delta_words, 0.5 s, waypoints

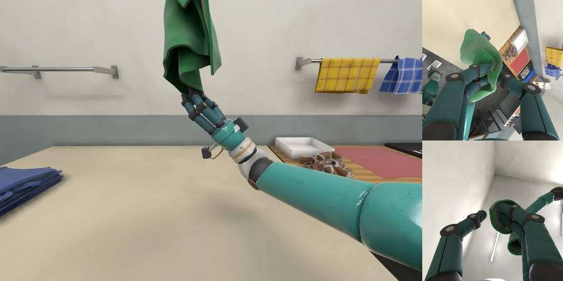R -38 17 395, -66 -72 22, -31 0 -95, 20, tips 0 -19 145, 12 18 146, -12 18 147. L -57 -195 312, 41 83 37, 58 -55 60, 2, tips 0 10 143, 12 -10 145, -12 -9 145. Base. Head 0 17. Camera 1090, 0 30 96, 100 0 0

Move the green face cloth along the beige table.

R away 1 close 12t500508498i500494499m500494499 L right 0 tipaway 0 close 2t500478487i500518492m500516492 B500500500
